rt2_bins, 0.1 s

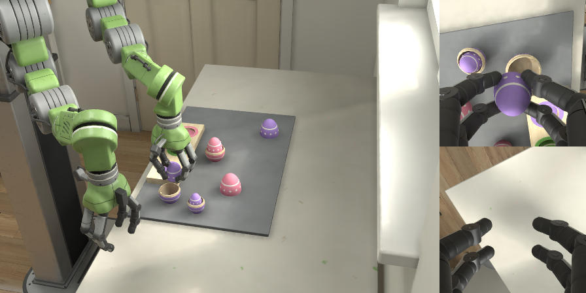R 369 -487 157, 0 0 -100, 38 92 0, 45, tips 19 -30 146, 18 30 146, -18 31 146, -18 -31 147. L 406 -196 103, 0 0 -100, -98 18 0, 19, tips 21 16 145, 18 -20 145, -18 -18 144, -18 18 145. Base. Camera 800 -1234 946, -21 79 -57, 97 23 -3

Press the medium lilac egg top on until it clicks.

0 128 128 128 128 128 128 164 128 128 128 128 128 128 128 128 128 128 128 128 143 123 125 129 128 123 246 128 128 128 128 128 128 128 128 128 128 128 128 128 128 128
